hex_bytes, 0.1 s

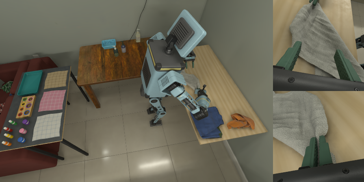R 653 1372 917, 17 59 79, 98 -2 -20, 5. L 584 1279 1163, 8 64 -76, -99 0 -11, 66. Base. Camera 2207, -3 83 55, 100 4 0

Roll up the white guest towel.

800800800800800800F5981779E8637DD7F7817655800800800
